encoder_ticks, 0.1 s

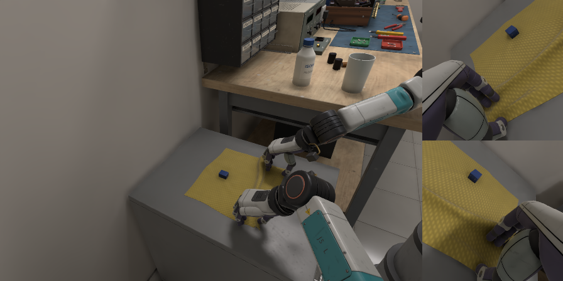R joints -2 41 -40 112 -7 -53 61, 370 -183 16, 3 3 -100, 100 -2 3, 37, tips 15 20 122, 21 72 123, 4 73 123, -12 75 119, -28 75 107. L joints 7 22 -55 106 -19 -67 64, 365 18 15, 4 -3 -100, -100 2 -4, 26, tips 15 -29 121, 21 -69 123, 4 -70 122, -13 -69 120, -27 -70 107. Torso joints 369. Camera 245 394 577, 43 -67 -61, -86 -50 -5
2021,2519,1593,3319,1972,1443,2738,37,15,20,122,21,72,123,4,73,123,-12,75,119,-28,75,107,2123,2298,1421,3251,1828,1291,2771,26,15,-29,121,21,-69,123,4,-70,122,-13,-69,120,-27,-70,107,369

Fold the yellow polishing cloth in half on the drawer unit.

2026,2515,1593,3310,1971,1448,2737,26,15,25,122,21,65,123,4,67,123,-12,70,119,-28,69,107,2125,2296,1422,3242,1824,1301,2774,0,19,-60,107,20,-52,118,4,-60,119,-13,-65,120,-27,-68,107,369
